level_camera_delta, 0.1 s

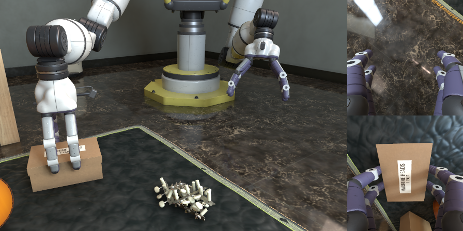R -342 415 784, 0 100 0, 35 0 -94, 139, tips 29 -83 235, 29 82 235, -29 82 234, -29 -82 234. L 366 341 1183, -13 91 -40, -95 0 30, 202, tips 29 117 235, 29 -117 235, -29 -117 235, -29 117 235. Camera 505, 0 35 94, 100 0 0

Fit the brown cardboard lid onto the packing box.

R500515502500500500485t500519500i500471500m500470499r500532499 L500500500500500500500t500500500i500500500r500500500
